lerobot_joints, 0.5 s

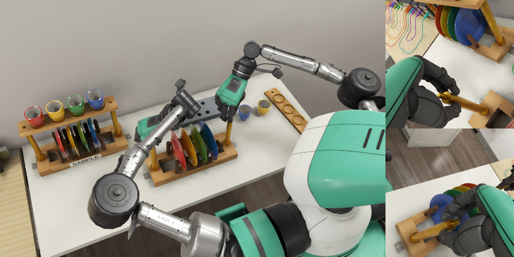R joints 101 23 -84 75 126 -85 -70, 481 14 1028, 1 1 -100, -54 84 0, 11, tips 15 35 124, 24 62 125, 7 62 125, -10 41 64, -21 39 57. L joints 133 55 -119 115 76 -102 119, 479 285 1025, -1 0 -100, -41 -91 0, 11, tips 15 -33 124, 24 -58 125, 6 -60 125, -9 -40 61, -21 -40 55. Torso joints 237. Base. Camera -158 435 1946, 55 -25 -80, -39 -92 2
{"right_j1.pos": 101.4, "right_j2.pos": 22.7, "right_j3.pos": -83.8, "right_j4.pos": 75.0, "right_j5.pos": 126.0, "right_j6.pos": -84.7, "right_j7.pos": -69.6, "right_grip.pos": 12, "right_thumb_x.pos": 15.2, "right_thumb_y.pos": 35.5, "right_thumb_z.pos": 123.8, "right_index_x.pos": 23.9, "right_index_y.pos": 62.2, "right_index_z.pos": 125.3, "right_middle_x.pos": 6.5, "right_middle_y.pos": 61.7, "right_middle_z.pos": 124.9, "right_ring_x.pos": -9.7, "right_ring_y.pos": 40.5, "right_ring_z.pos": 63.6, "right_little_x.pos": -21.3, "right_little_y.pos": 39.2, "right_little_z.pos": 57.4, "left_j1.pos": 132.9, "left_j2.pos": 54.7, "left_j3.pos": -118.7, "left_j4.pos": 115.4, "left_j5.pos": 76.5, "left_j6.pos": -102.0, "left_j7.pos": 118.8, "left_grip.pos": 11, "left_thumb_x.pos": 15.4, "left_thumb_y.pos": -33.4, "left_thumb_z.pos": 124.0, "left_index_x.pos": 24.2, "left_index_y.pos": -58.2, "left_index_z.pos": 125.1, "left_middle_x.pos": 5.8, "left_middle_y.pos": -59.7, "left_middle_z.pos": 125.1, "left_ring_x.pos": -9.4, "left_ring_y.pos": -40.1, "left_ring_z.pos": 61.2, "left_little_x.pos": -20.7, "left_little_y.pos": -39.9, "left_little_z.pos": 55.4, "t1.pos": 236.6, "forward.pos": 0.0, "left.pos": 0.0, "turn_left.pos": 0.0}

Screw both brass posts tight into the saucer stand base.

{"right_j1.pos": 111.1, "right_j2.pos": 37.0, "right_j3.pos": -94.7, "right_j4.pos": 101.2, "right_j5.pos": 108.2, "right_j6.pos": -54.6, "right_j7.pos": -11.8, "right_grip.pos": 0, "right_thumb_x.pos": 16.3, "right_thumb_y.pos": 46.2, "right_thumb_z.pos": 120.8, "right_index_x.pos": 22.9, "right_index_y.pos": 56.4, "right_index_z.pos": 123.5, "right_middle_x.pos": 5.6, "right_middle_y.pos": 56.6, "right_middle_z.pos": 123.6, "right_ring_x.pos": -9.6, "right_ring_y.pos": 40.5, "right_ring_z.pos": 58.2, "right_little_x.pos": -20.8, "right_little_y.pos": 39.8, "right_little_z.pos": 53.9, "left_j1.pos": 135.9, "left_j2.pos": 76.5, "left_j3.pos": -118.5, "left_j4.pos": 125.4, "left_j5.pos": 70.3, "left_j6.pos": -74.5, "left_j7.pos": 63.3, "left_grip.pos": 0, "left_thumb_x.pos": 15.3, "left_thumb_y.pos": -42.4, "left_thumb_z.pos": 121.1, "left_index_x.pos": 23.0, "left_index_y.pos": -53.2, "left_index_z.pos": 123.3, "left_middle_x.pos": 5.8, "left_middle_y.pos": -54.2, "left_middle_z.pos": 122.9, "left_ring_x.pos": -9.5, "left_ring_y.pos": -40.9, "left_ring_z.pos": 56.8, "left_little_x.pos": -21.0, "left_little_y.pos": -40.7, "left_little_z.pos": 52.3, "t1.pos": 236.7, "forward.pos": 0.0, "left.pos": -0.1, "turn_left.pos": 0.0}
